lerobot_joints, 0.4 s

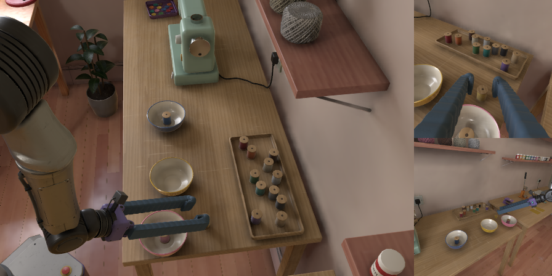R joints 73 60 130 134 60 -9, 478 -586 110, 74 -29 -60, -37 -93 0, 46. Torso joints 289. Camera 8 -950 1129, 54 37 -75, 57 -82 1
{"j1.pos": 73.0, "j2.pos": 60.4, "j3.pos": 129.7, "j4.pos": 133.6, "j5.pos": 59.6, "j6.pos": -9.2, "grip.pos": 24, "t1.pos": 289.5}

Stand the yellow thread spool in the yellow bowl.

{"j1.pos": 72.0, "j2.pos": 61.0, "j3.pos": 128.8, "j4.pos": 135.0, "j5.pos": 59.8, "j6.pos": -9.1, "grip.pos": 24, "t1.pos": 289.5}
